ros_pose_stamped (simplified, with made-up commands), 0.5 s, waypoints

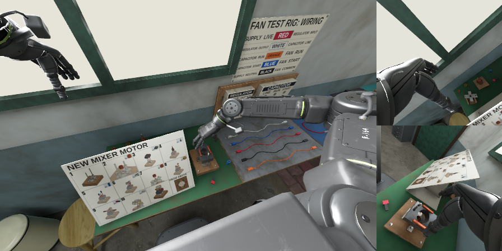R 405 -198 977, -2 0 -100, 1 100 0, 81, tips 13 -9 104, 20 88 105, 6 89 105, -9 34 57, -18 33 51. L 499 177 1287, 0 0 -100, -100 0 0, 81, tips 13 10 103, 18 -89 104, 3 -90 105, -11 -90 102, -24 -88 86. Base. Camera 128 -25 1458, 63 -20 -75, -31 -95 0
right_pose: {position: {x: 0.4045, y: -0.1983, z: 0.9774}, orientation: {x: -0.003, y: -1.000, z: 0.002, w: 0.008}}
right_gripper: {position: 0.0806}
right_thumb: {thumb_x: 0.0129, thumb_y: -0.0093, thumb_z: 0.1037}
right_index: {index_x: 0.0199, index_y: 0.0882, index_z: 0.1046}
right_middle: {middle_x: 0.0056, middle_y: 0.0892, middle_z: 0.1055}
right_ring: {ring_x: -0.0086, ring_y: 0.0337, ring_z: 0.0568}
right_little: {little_x: -0.0182, little_y: 0.0329, little_z: 0.0512}
left_pose: {position: {x: 0.4994, y: 0.1771, z: 1.2870}, orientation: {x: 0.708, y: -0.707, z: -0.001, w: 0.000}}
left_gripper: {position: 0.0806}
left_thumb: {thumb_x: 0.0126, thumb_y: 0.0103, thumb_z: 0.1033}
left_index: {index_x: 0.0177, index_y: -0.0890, index_z: 0.1043}
left_middle: {middle_x: 0.0033, middle_y: -0.0895, middle_z: 0.1052}
left_ring: {ring_x: -0.0105, ring_y: -0.0901, ring_z: 0.1021}
left_little: {little_x: -0.0237, little_y: -0.0879, little_z: 0.0857}
base: {forward: 0.0000, left: 0.0000, turn_left: 0.000}

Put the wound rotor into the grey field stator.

right_pose: {position: {x: 0.4706, y: -0.1639, z: 0.9949}, orientation: {x: -0.101, y: -0.995, z: -0.010, w: 0.007}}
right_gripper: {position: 0.0515}
right_thumb: {thumb_x: 0.0130, thumb_y: 0.0052, thumb_z: 0.1046}
right_index: {index_x: 0.0198, index_y: 0.0672, index_z: 0.1054}
right_middle: {middle_x: 0.0055, middle_y: 0.0664, middle_z: 0.1054}
right_ring: {ring_x: -0.0086, ring_y: 0.0340, ring_z: 0.0556}
right_little: {little_x: -0.0181, little_y: 0.0327, little_z: 0.0505}
left_pose: {position: {x: 0.4993, y: 0.1772, z: 1.2871}, orientation: {x: 0.707, y: -0.707, z: -0.001, w: 0.000}}
base: {forward: -0.0001, left: 0.0000, turn_left: 0.000}
